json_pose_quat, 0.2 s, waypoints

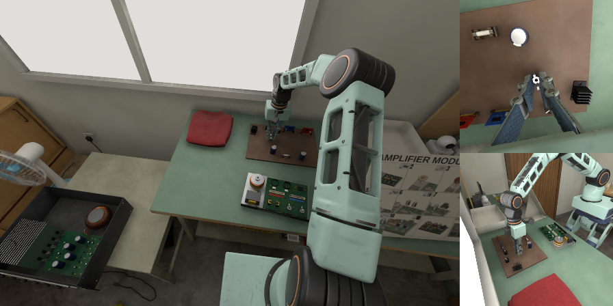R 646 21 36, 1 0 -100, -6 100 0, 12. Base. Camera -4 143 697, 62 7 -78, 11 -99 0
{"arm": {"position": [0.646, 0.021, 0.036], "rotation": [0.003, -0.032, 0.999, 0.001], "gripper": 0.012}, "base": [0.000, 0.000, 0.000]}

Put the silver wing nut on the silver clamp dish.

{"arm": {"position": [0.644, 0.022, 0.055], "rotation": [0.003, -0.054, 0.999, 0.001], "gripper": 0.000}}
